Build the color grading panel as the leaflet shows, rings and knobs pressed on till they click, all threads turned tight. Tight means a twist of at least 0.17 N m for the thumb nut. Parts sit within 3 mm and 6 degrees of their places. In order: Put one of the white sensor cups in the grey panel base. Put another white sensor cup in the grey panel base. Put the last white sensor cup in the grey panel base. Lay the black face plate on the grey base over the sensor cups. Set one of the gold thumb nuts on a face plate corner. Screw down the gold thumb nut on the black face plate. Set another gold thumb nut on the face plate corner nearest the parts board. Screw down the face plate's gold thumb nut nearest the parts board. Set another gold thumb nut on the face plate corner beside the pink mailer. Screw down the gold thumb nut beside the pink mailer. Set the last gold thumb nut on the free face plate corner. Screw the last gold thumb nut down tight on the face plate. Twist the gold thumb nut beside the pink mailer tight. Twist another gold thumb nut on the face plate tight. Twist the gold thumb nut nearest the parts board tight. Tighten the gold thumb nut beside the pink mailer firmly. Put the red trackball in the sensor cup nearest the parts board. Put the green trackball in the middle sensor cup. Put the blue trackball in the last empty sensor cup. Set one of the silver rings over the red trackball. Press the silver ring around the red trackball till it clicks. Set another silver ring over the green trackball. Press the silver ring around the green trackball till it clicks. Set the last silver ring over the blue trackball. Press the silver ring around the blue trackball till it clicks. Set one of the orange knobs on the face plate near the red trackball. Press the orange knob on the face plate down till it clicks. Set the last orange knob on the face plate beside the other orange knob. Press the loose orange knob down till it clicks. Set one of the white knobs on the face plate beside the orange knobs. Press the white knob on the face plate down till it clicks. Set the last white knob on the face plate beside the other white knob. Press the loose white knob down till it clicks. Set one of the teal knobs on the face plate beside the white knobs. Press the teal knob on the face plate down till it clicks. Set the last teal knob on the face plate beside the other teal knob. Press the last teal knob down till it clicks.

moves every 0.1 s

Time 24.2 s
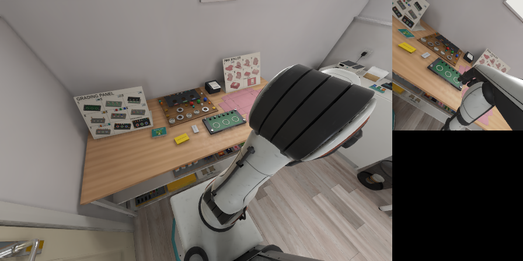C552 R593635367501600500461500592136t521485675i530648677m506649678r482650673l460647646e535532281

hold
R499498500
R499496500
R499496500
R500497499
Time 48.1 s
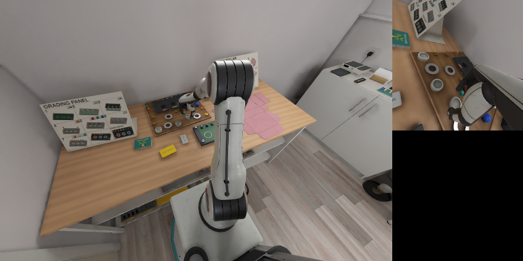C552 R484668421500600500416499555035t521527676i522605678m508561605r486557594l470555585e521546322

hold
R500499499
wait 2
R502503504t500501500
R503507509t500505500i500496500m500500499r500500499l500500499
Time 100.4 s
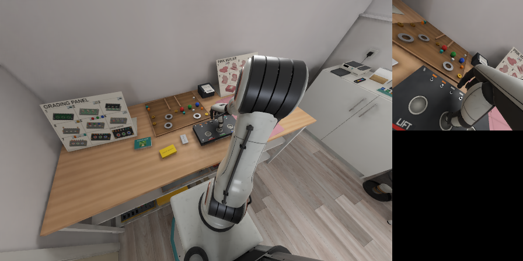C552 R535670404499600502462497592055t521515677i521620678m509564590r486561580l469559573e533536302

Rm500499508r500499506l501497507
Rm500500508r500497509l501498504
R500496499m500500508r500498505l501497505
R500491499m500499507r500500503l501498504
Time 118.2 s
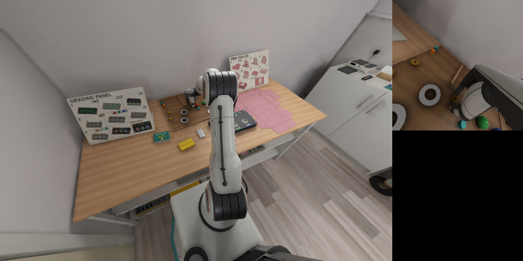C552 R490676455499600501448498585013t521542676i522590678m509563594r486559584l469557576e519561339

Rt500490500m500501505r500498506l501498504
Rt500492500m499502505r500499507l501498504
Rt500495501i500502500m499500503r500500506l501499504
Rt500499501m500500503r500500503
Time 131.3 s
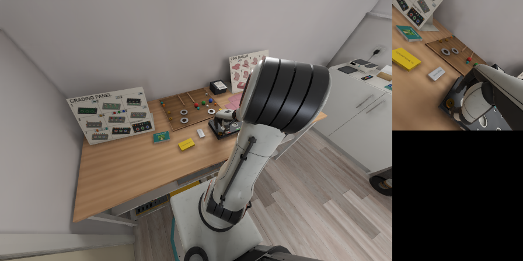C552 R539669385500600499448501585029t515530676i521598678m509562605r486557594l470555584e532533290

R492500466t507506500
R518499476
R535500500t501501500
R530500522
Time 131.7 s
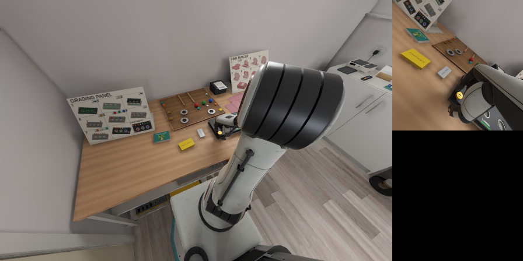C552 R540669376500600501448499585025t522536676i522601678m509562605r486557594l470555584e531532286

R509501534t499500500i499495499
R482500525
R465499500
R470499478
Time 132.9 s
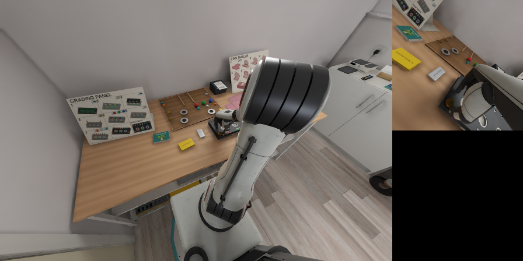C552 R539669385500600499448501585028t516531677i521597678m509562605r486557594l470555584e532533290

R492499466i500500501
R518499476
R535500500i500499500
R530501522
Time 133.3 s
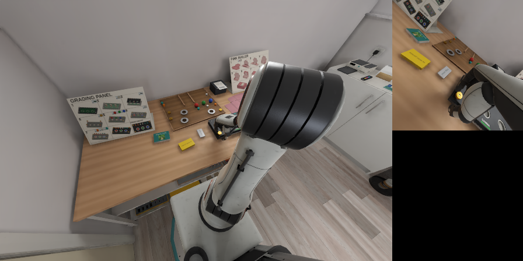C552 R542669377500600501448499585026t522535677i522603679m509562605r486557594l470555584e532532286

R509501534
R482500525
R465499501
R472500484
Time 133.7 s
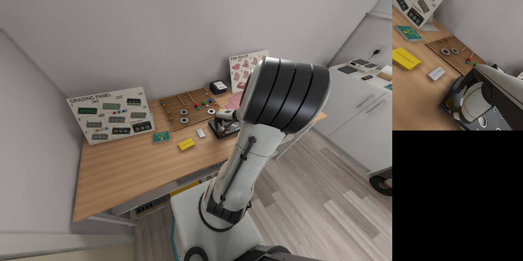C552 R539669385500600500448500585028t516530677i522597678m509562605r486557594l470555584e532533290

R498500484
R517499493t503504500
R514499498t500501500
hold
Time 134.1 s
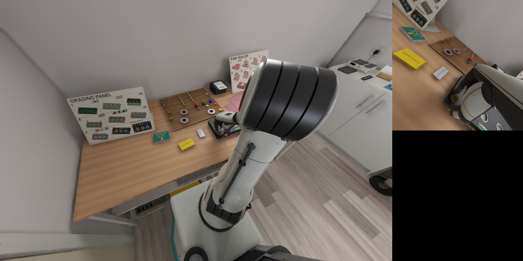C552 R540669381499600501448499585023t522536677i521597678m509562605r486557594l470555584e532533288

R500500500
R500500500t500499500
R498500494
R494500481
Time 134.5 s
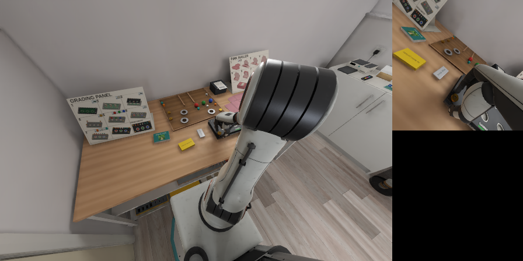C552 R540669380500600500448500585023t522535677i521597678m509562605r486557594l470555584e531533287

R501500482
R521500502
R526500522
R508500533i500493499
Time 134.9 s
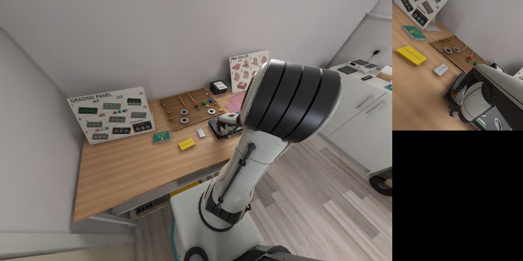C552 R546669380500600501448499585025t522535677i521600678m509562605r486557594l470555584e533533289

R482500524
R465500500
R470500478
R491500466t505505500i499501500
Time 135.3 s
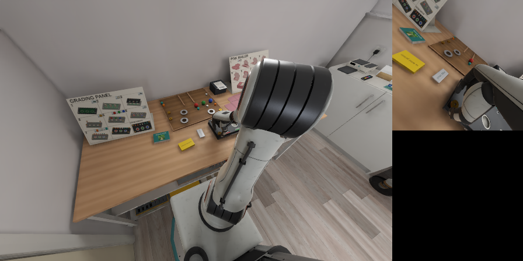C552 R536669381500600500448500585026t520532677i522597678m509562605r486557594l470555584e531533288

R518499476
R535499500
R530500522
R508501534i500494499
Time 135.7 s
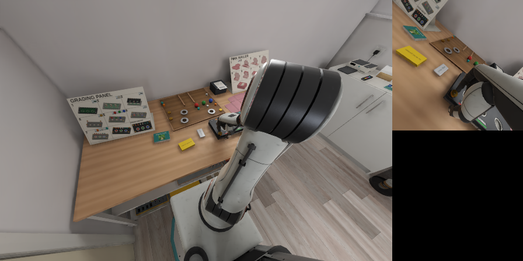C552 R546669380499600501448499585024t522535677i521600678m509562605r486557594l470555584e533533289

R482500525
R464499501
R470499478
R492500466
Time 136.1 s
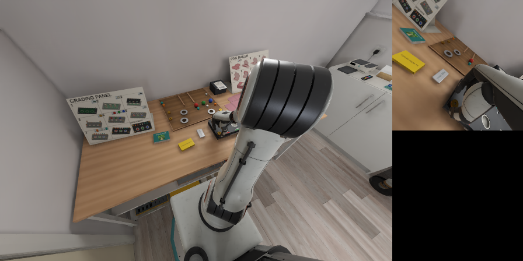C552 R537669383500600499448500585028t517531677i522597678m509562605r486557594l470555584e530533287

R518499476
R534499500
R530500522i499500500
R510501534
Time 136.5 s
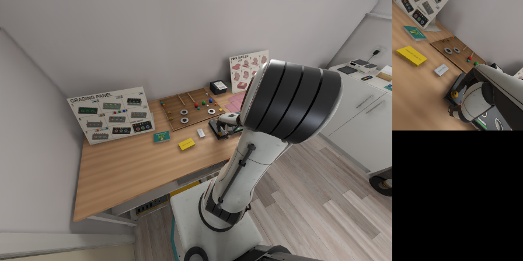C552 R546669380500600501448499585024t522535677i521599678m509562605r486557594l470555584e533533289

R482500525i500498500
R464499501
R470500478
R492500466
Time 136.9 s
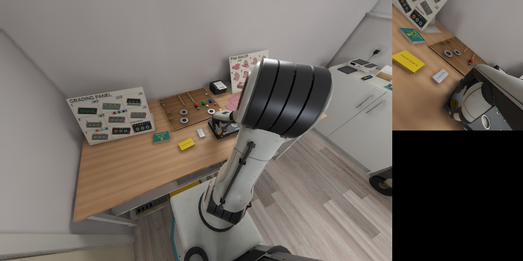C552 R536669381500600500448500585026t520533677i522598678m509562605r486557594l470555584e531533288

R518499476
R535499501
R530500522
R509501534
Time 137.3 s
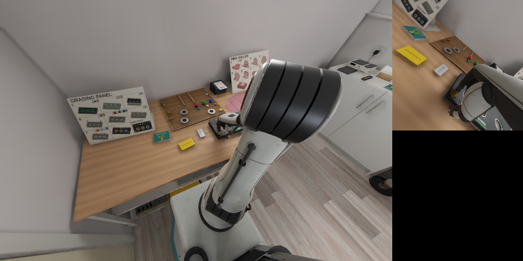C552 R546669380499600501448499585024t522535677i522599678m509562605r486557594l470555584e533533289

R482500524
R465499500
R469500478
R492500466i499500500
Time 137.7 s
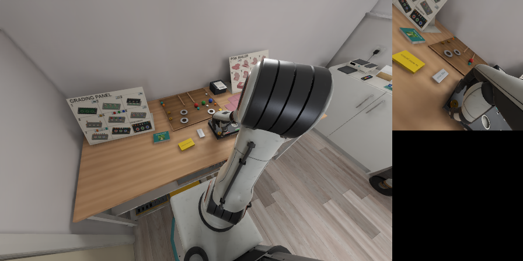C552 R536669381500600500448500585026t519532677i522597678m509562605r486557594l470555584e531533288

R518499476t503504499
R535499501t500501500
R530500523
R508501534i500495499
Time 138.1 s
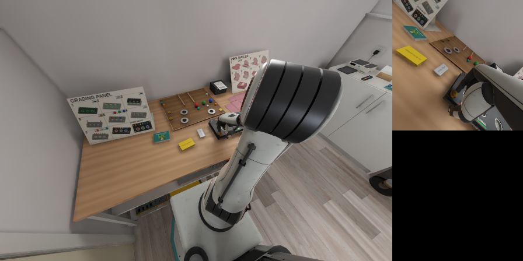C552 R546669380499600501448499585024t522536677i521599678m509562605r486557594l470555584e533533289

R481500524
R465499500
R471499478i500501500
R491500466t507505499
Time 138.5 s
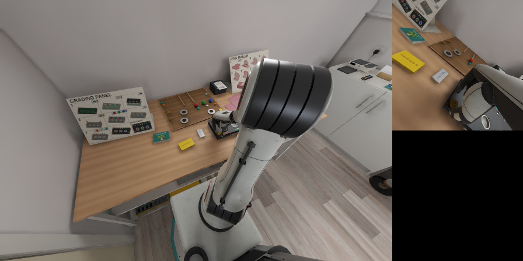C552 R536669381500600500448500585026t519533677i522597678m509562605r486557594l470555584e531533288

R518499476
R535499500
R528500516
R503501515
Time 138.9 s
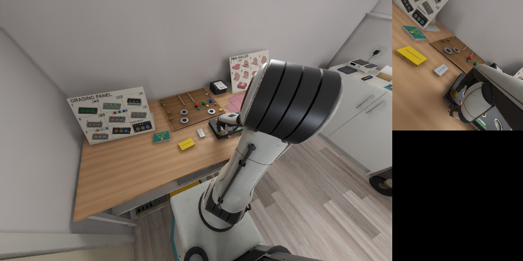C552 R545669379499600501448499585024t522536676i522600678m509562605r486557594l470555584e533533288

R483500507
R486499502
hold
hold
